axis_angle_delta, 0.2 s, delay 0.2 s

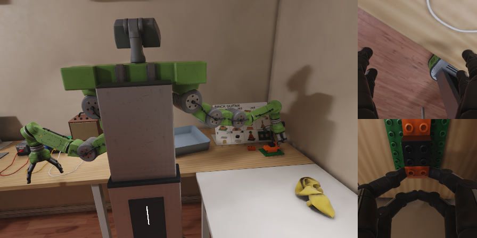R 311 -825 72, 0 -27 -96, 100 5 -1, 24, tips 19 -20 146, 18 20 146, -18 5 140, -18 -5 140. L 155 566 65, 0 0 -100, 51 -86 0, 126, tips 18 74 147, 18 -74 147, -18 -74 147, -18 74 147. Base. Camera -812 -100 673, 94 -6 -33, -8 -100 -4

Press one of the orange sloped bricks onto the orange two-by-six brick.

right position: 0.0 0.0 -0.5; gripper: 1.0; thumb: 0.0 3.5 -1.9; index: 0.0 -4.7 -3.0; middle: 0.0 -2.8 -1.9; ring: 0.0 2.8 -1.9
left position: 0.0 0.0 0.0; rotation: -0.98 -0.22 -0.02 0.1
base: 0.0 0.0 0.0
